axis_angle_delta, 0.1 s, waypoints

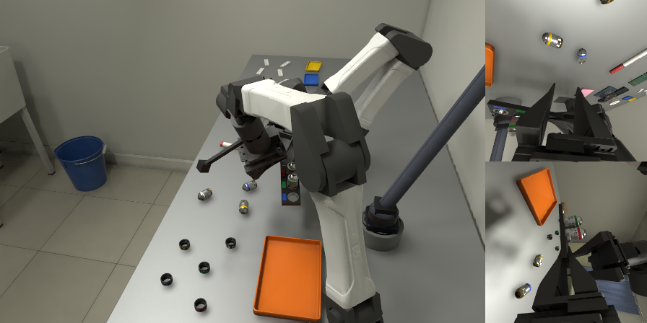R 223 -69 134, 25 94 -23, -3 25 97, 7. L 309 -47 119, -21 -41 -89, 42 -86 29, 38. Camera 153 681 687, 19 -79 -59, -98 -22 -3

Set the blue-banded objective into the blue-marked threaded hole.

right position: -0.1 0.0 0.1; rotation: 0.45 -0.31 0.84 0.6; gripper: 0.0
left position: 2.8 -3.5 -5.0; rotation: 0.00 0.75 0.66 15.0
